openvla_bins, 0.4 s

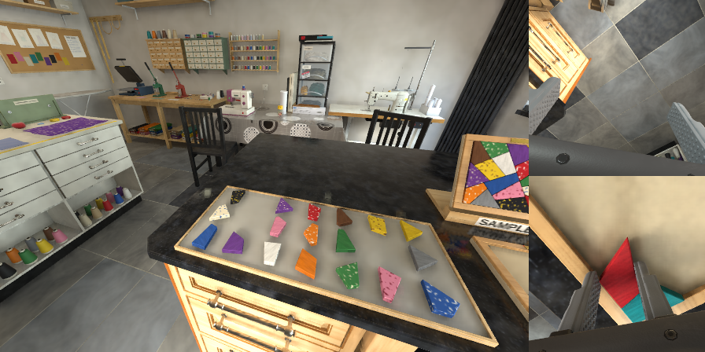R 651 257 312, 0 86 51, 62 -40 67, 36. L -312 -1 -35, 0 86 51, -92 20 -34, 110. Base. Head -23 31. Camera 414, 0 -86 -51

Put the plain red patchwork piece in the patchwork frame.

128 128 128 128 128 128 119 128 128 128 128 128 128 255 128 128 128 128 128
